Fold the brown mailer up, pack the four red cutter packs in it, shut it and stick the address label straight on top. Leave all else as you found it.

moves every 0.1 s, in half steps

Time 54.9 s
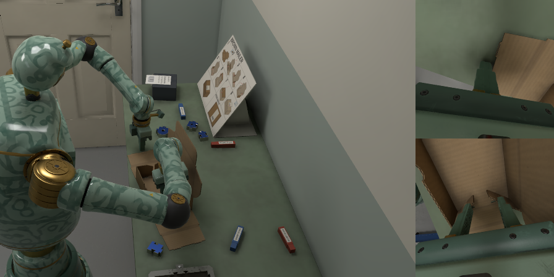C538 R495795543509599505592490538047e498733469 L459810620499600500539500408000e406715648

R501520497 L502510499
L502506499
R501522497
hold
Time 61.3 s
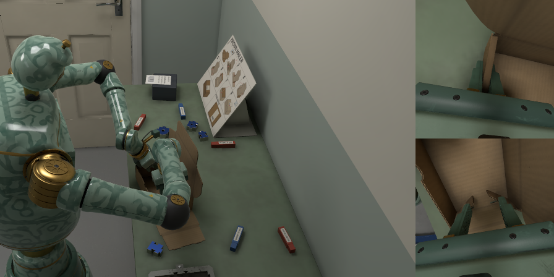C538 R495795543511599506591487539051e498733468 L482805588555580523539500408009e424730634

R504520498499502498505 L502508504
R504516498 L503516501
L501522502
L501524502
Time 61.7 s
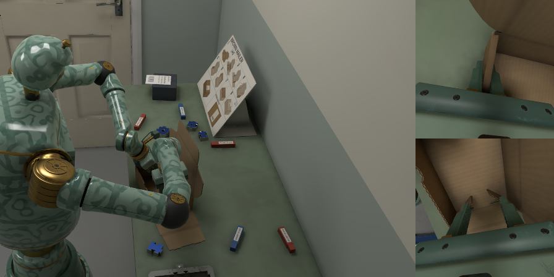C538 R495795544511599506591487538055e498733469 L483806588556580524539500408009e424732633

L501524502
L501526502
L501526502
hold
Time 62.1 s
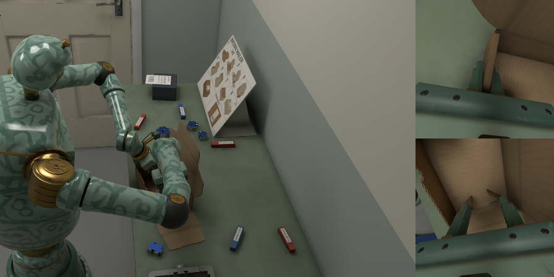C538 R495795544512599506592487538055e498733469 L482807588554581523539500408009e424732633

hold
hold
L504528503
L504530503
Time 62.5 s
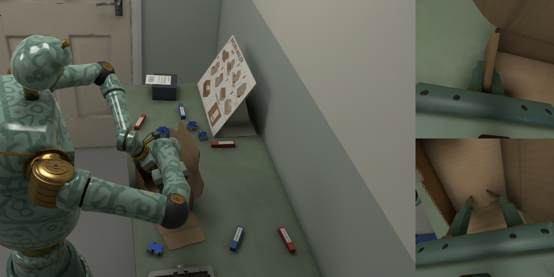C538 R495795544512599506592487538055e498733469 L482807588554581523539500408009e424732633

L504530503
L504530503
hold
hold
L504530503
L504532503
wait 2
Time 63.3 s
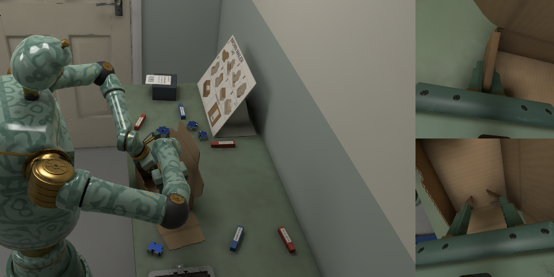C538 R495795544512599506592487538055e498733468 L482808588553582522539500408009e424732633

hold
L505524504e503514494
L505518504503500494505
L504512507504500495500
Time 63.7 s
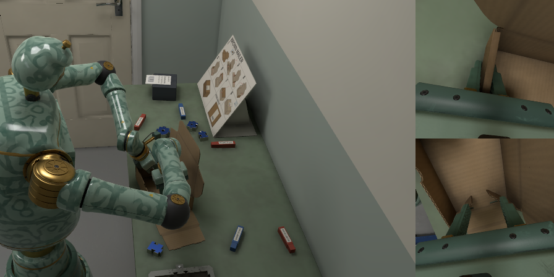C538 R495795544512599506592487538055e498733468 L482808588553582522539500408014e424731633

L503508510506500494500
L501508511508500494500
L499512512507500496500
L499516512
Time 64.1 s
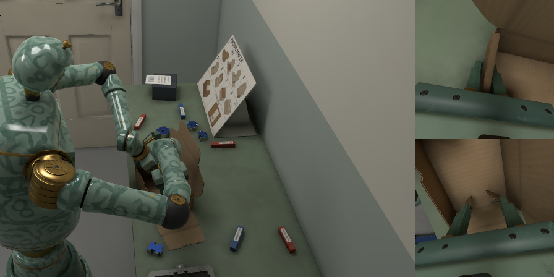C538 R495795544512599507592487538054e498733468 L482807588553581525540502408014e425731633

L501518511
L501522511502500495500
L501524511
L501526511503502494500
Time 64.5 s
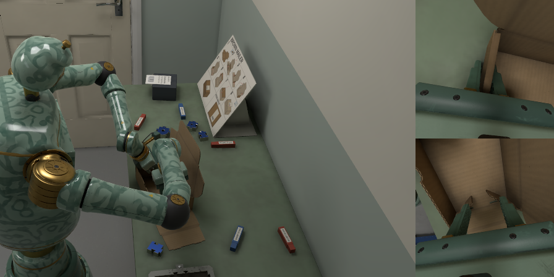C538 R495795544512599507592487538054e498733468 L482807588554581525540502408014e425732633

L501528511
L500530513
L500532513
hold
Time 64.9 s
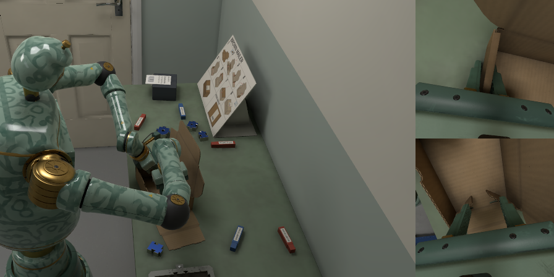C538 R495795543512599507592486538054e498733468 L482808588553581525540502408014e424732633

L502530512505500493500
L502530512
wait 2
L501522511
L502514508504502495500
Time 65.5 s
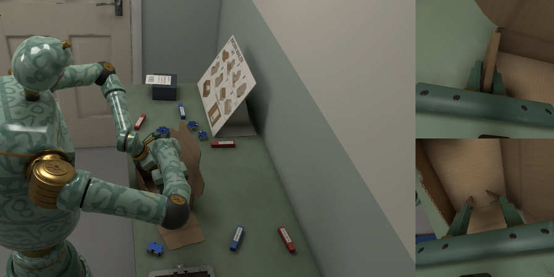C538 R495795543512599507592487538055e498733468 L482808588553581525540502408014e425732633

R500516496498500501500 L503506505
R500516496497500504500 L505500504503500494500
R498516496497500506500 L504500503
R499516498497500506500
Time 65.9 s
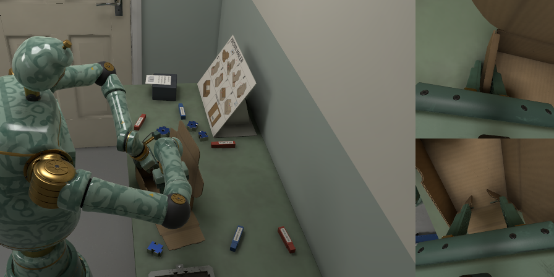C538 R495795544509599505592490538054e498733469 L482807588553581525540502408014e425732633

hold
R500516496497500504500
L502508504
L502514504
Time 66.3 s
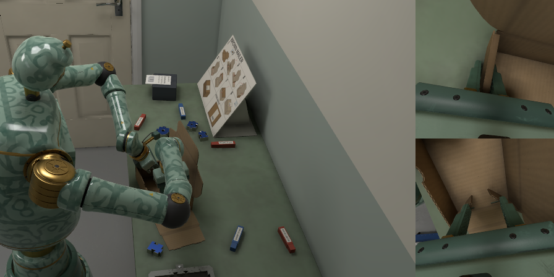C538 R495795544508600505592491538054e498733469 L482807588554580525540502408014e424732633

L501518506
L501520506503502496500e499506498
L502522508
L500526509
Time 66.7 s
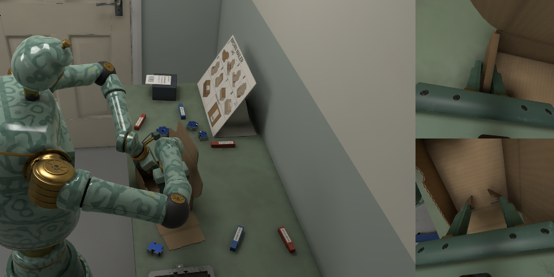C538 R495795544508600505592491538054e498733469 L482807588554580525540502408014e425731633

L500528509503500496500
L500530509
L502530508503500494500
hold
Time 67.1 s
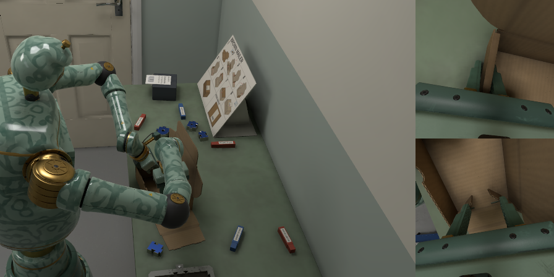C538 R495795544508600505592491538054e498733469 L482808588553581525540502408014e425731633

hold
hold
R502494495 L502526508502500492500
R503470489496500502497 L503524505501500493494
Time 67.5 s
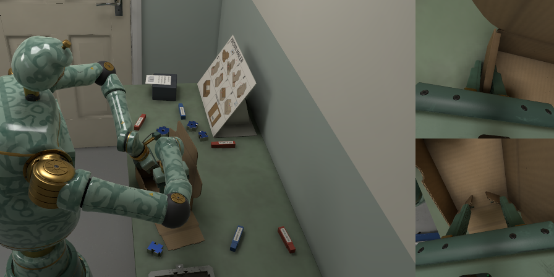C538 R495793543507600505592492538056e498732469 L482808588553582524540501408014e425731633

R510452463495506507500 L505524504
R517450434493518513484 L505522504502500490500
R522466427495542512500
R526486434497562506484
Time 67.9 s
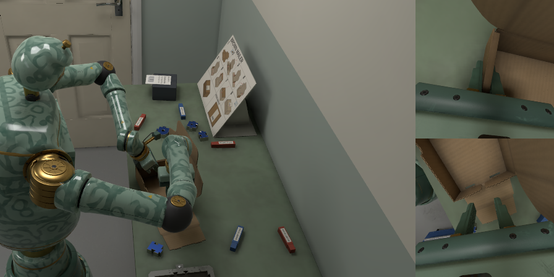C538 R498784530501600501599499516022e499724459 L482808588553582523540500408009e424731633

R529498439497570504500 L505522504
R526504443498572501490
R526510446500572500500
R526520446500572500500
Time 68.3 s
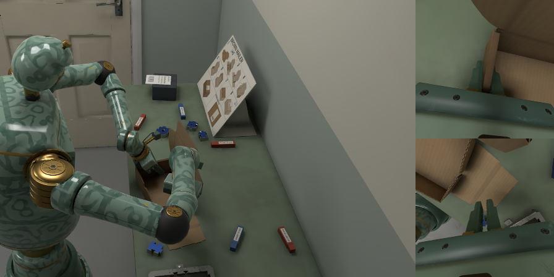C538 R504785517500600500592500462009e498721446 L482808588553582523540500408009e424731633

R526532446500572500500
R526542446500572500491
R526546447500572500500
R525552448500568500500
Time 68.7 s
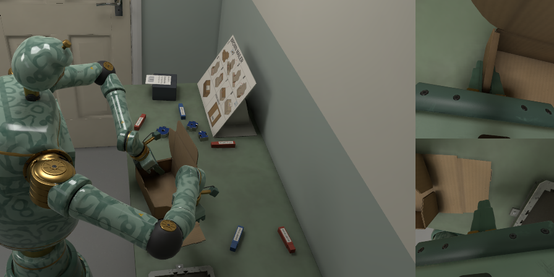C538 R509794505500600501558500419000e494723437 L482808588553582523540500408009e424731633

R518570461498552501500
R510582476498532501500
R506562490499516498500
R504532498
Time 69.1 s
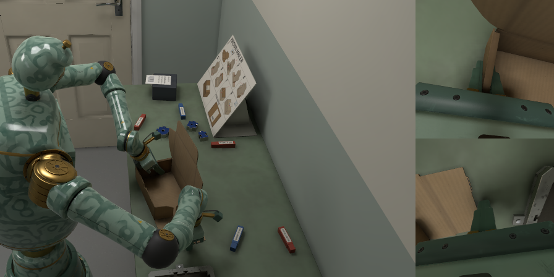C538 R511808500500600500539500408000e492729434 L482808588553582523540500408009e424731633

R501518502
R501514502
R501512502
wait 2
R504508507
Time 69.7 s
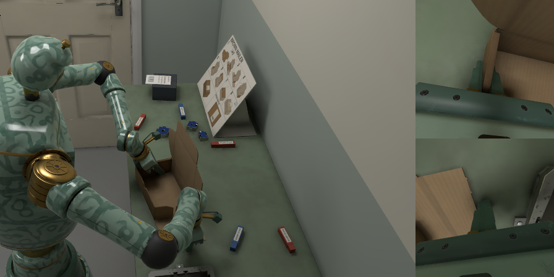C538 R511809500501600500539500408000e492730435 L482808588553582523540500408009e424731633

R505504513
R503502519500498500500
R500502518
hold
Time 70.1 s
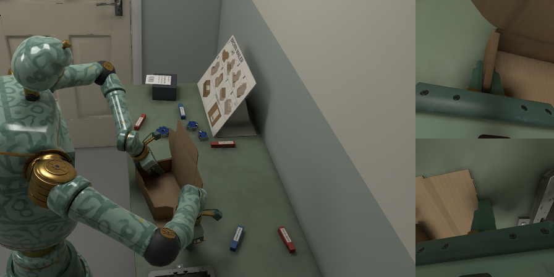C538 R511809502501600499540499408000e493730437 L482808588553582523540500408009e424731633

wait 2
R501500506
R501496506
R499486507
R499476507504500503500
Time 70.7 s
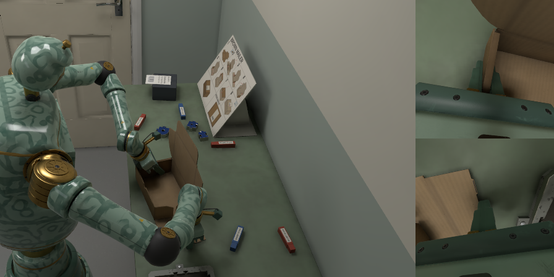C538 R511808502501600499540499408000e493730437 L482808588553582523540500408009e424731633

R498472510516500505500
R497472511530500509500
R496474514543500513500
R494478514551500516500
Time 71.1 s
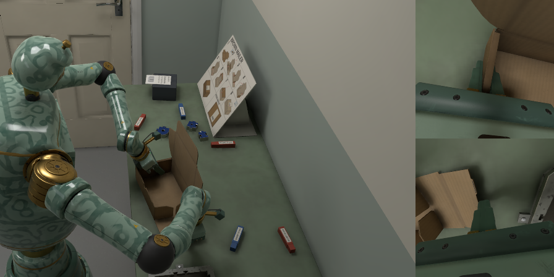C538 R511802503495598519539520410000e489728428 L482808588553582523540500408009e424731633

R496486514546502514500
R498494510537502510500
R498496510534502509500
R497496511535502511500
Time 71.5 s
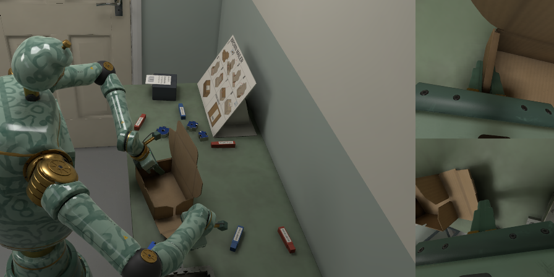C538 R510800504488587547535549420000e482729419 L482808588553582523539500408009e424731633

R494496514543502513500
R494490519547504516500
R493466529
R488448538503500501500
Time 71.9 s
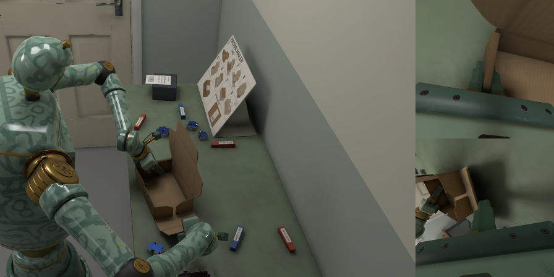C538 R509796508482570569528571436000e478732416 L482808588553582523539500408009e424731633

R490462528495500498500
R497488511
R501500502
hold
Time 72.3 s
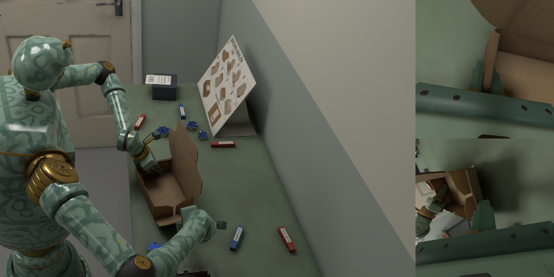C538 R507791511482572568529569434000e479730416 L482808588553582523539500408009e424731633

hold
R496480527494502494500
R489460551489504488500
R485458565486508482500
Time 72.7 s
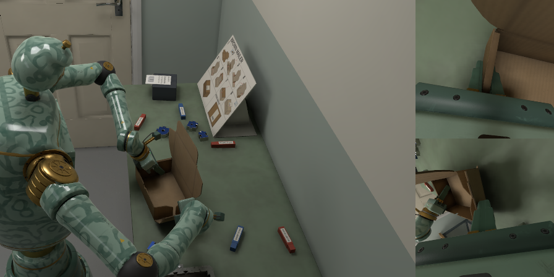C538 R506787517487575565531565431000e482729418 L482808588553582523539500408009e424731633

R485468569489512479510
R487482570492514477506
R491496564495514478518
R495512555498512479500
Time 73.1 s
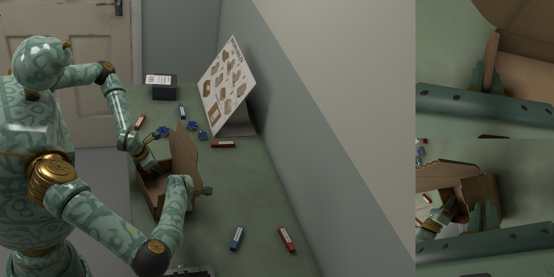C538 R502782531506580560534555423018e488729427 L482808588553582523539500408009e424731633

R499530546500512482529
R499540537500510482500
R500540534497508481513e507534539
R502538529492508481500e506530542
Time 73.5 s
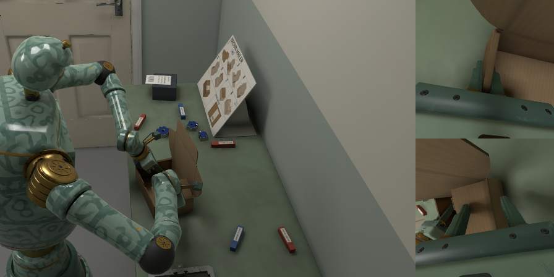C538 R501789540521579558535549420059e490736436 L482808588553582523539500408009e424731633

R500534525491508482497e506530545
R503534514485506481500
R507532505479504482495
R512528501476502481500
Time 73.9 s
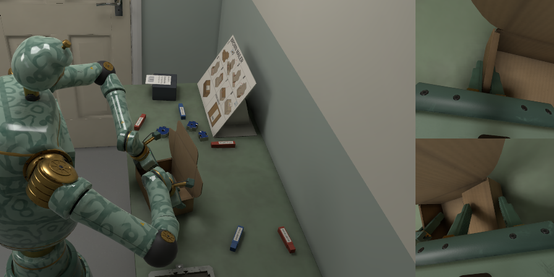C538 R502796543535581548537534414051e492742445 L482808588553582523540500408009e424731633

R511528499473502478491
R510524497467502472500
R509526500463502470492
R507526496474502477493
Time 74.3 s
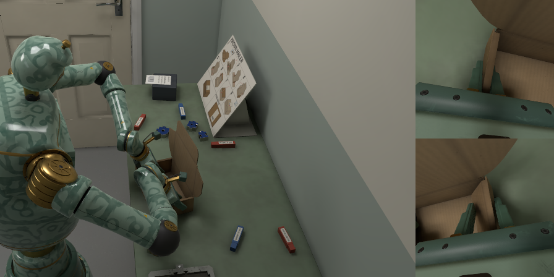C538 R503801542553580527540505408034e492746458 L482808588553582523540500408009e424731633

R504530498489500492495e498510517
R505522493e499500498
R506508490501500502488e501496488
R506506490
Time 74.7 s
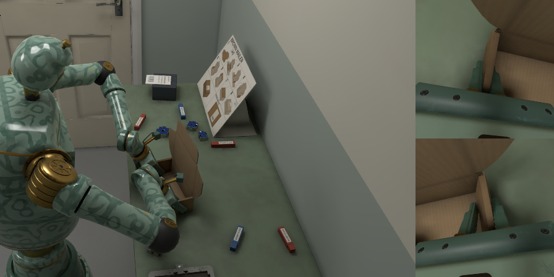C538 R504804541556579525540501408024e492747459 L482808588553581523540500408009e424731633

R508506489498500501490 L504522503503500494500
R508506489496500500490
R507508492496502500491
hold
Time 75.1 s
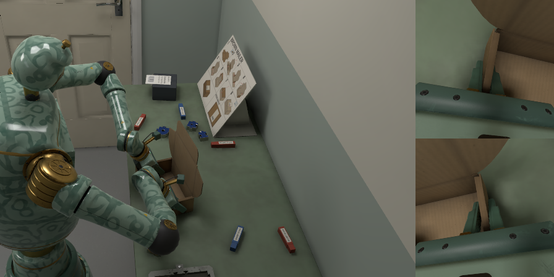C538 R505804540556579525540501408013e492746457 L482808588553582523540500408009e424731633

R504508495496500500495
hold
hold
hold
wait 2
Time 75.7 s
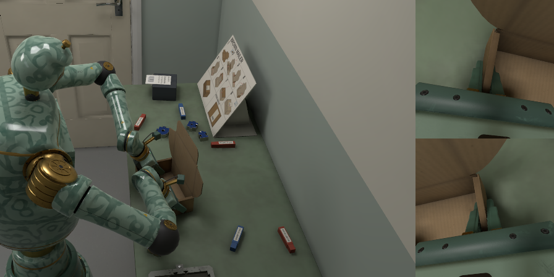C538 R505804539556579525540500408009e492746457 L482808588553582523540500408009e424731633

R504514498
R502522499
R502528499
R502526499
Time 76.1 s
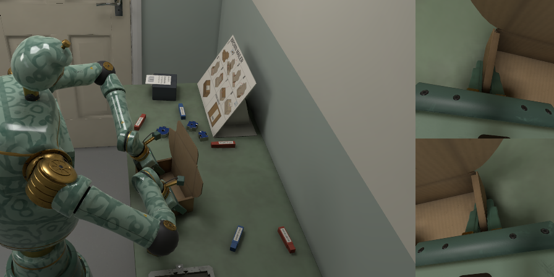C538 R505806539556579524540500408010e492747457 L482808588553582523540500408009e424731633

R502528499
R502530499
hold
hold
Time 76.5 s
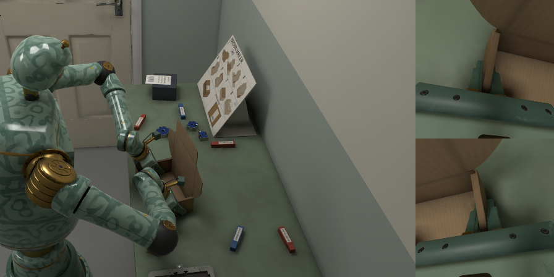C538 R504806539555580524540500408009e492747457 L482808588553582523540500408009e424731633

R504526500
hold
hold
R502516499 L504512503
R502508499501500497515 L503502501502500492515
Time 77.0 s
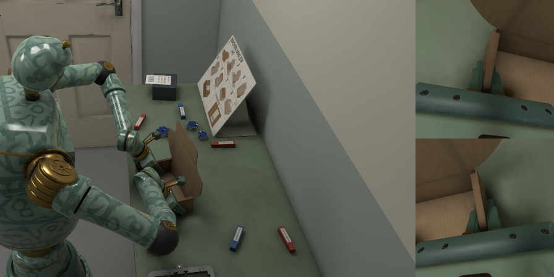C538 R504806539554581523540500408009e492747457 L482808588553582523540500408010e424731633

R502504499 L503500501
R496498497503500496515 L497494499503500494506
R477468487 L475466491
R457432475500500500507e508478485 L453432484500500500507e491464518
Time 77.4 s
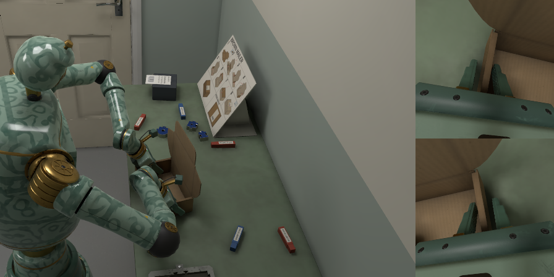C538 R501802537554581524540500408036e492747456 L479802587554580524540500408036e423731634

R458412463495500512500e516454478 L445414495495500512500e484436529
R473412453490502524508e520436469 L446410513490500524508e471420538
R487414446486502533500 L451412528487500534500
R501420443480496535500 L458422540484502538500
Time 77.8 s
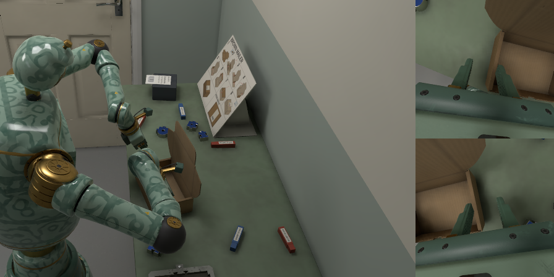C538 R496782527539591517540500408044e496734449 L468783591538591517539500408044e417715642

R537452451478474523500 L474458561487506527500
R577492461480452509500 L495500584496508514500
R597510465480442501500 L513520597499510507500
R598512466479440500500 L526518595500510504500
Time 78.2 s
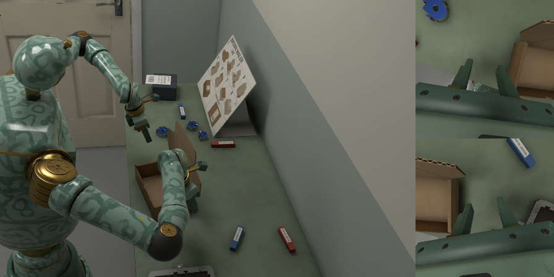C538 R513780518527595513570490429044e494728439 L468783609529595511533501406044e402712650

R597510465480440497500 L541512587500510504500
R597510465480440497500 L558506580502512504500
R598512464480438497500 L570502572502512504500
R599512465480438497500 L575502564500510504500
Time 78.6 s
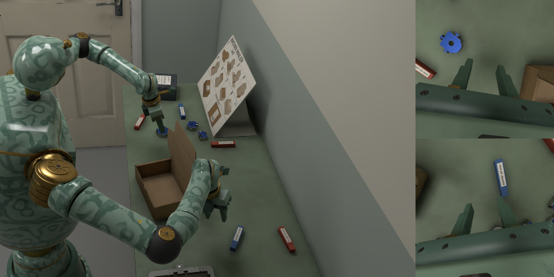C538 R534783510523597511594481471044e493728437 L481784627526596509525503403044e402713650

R598514466480440497500 L584504548500512504500
R596518467482440496500 L592508528502512504500
R595526465482440496500 L596512506502510504500
R588530469482446496500 L591514488502510504500
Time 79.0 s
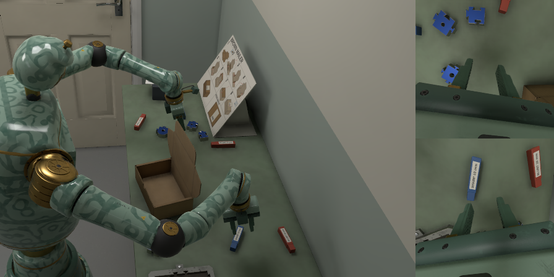C538 R555788503521598507596478517044e495730444 L501787632522597507517503401044e417717642

R554520483489468497500 L558510485
R516504496496488497500 L519502492502502499500
R498496501
hold
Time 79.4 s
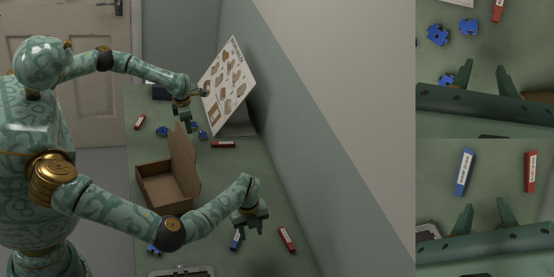C538 R560789501521598506594478528044e496731448 L505787631522597508515504401044e424718637

hold
hold
R497498499
R495498498 L498500501
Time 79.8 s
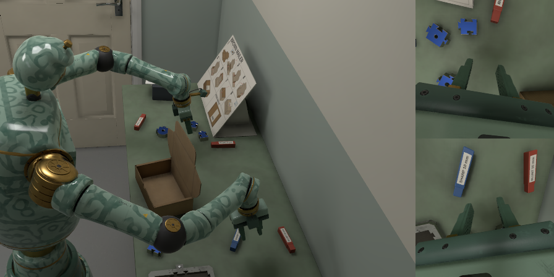C538 R560790501522597506594478528044e496731448 L506787630523597508515504401044e424718637

hold
hold
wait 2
B501500500
B503500500
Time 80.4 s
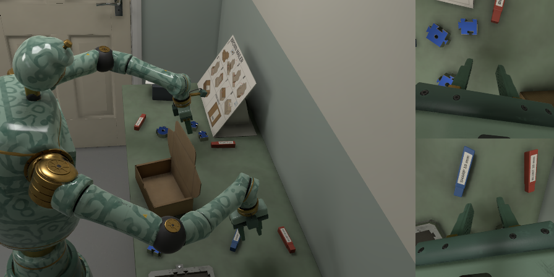C538 R560790501522597506594478527044e496731447 L506787631523597508515504401044e424718637

B507499500
B510499500
R502500499 B513499500
B516498500
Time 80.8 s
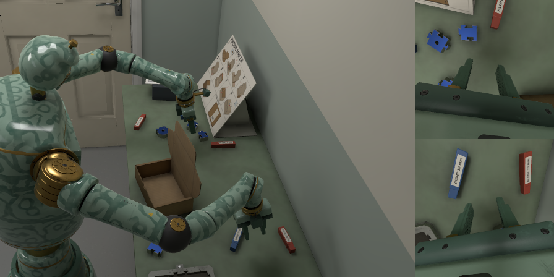C538 R564790503522597506594478527044e500731449 L510787632523597508515504401044e428719638

B519498500
B520498500
B521498500
B521498500
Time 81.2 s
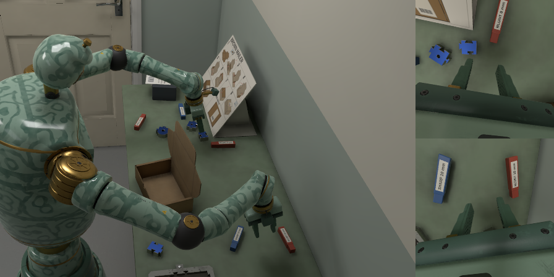C538 R572790505521598506594478527044e508731451 L518788635522597508515504401044e436719641

B521498500
B521497500
B520497500
B517498500
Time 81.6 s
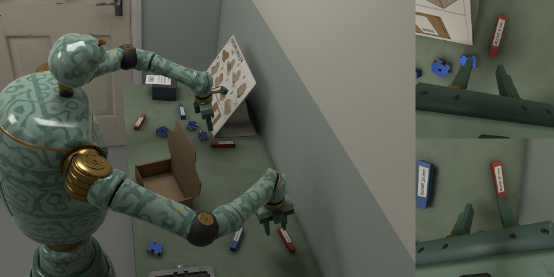C538 R581790508521598506594478527044e517731454 L527788637522597508515504401044e445719644

B515499500
B512499500
B509499500
B506499500
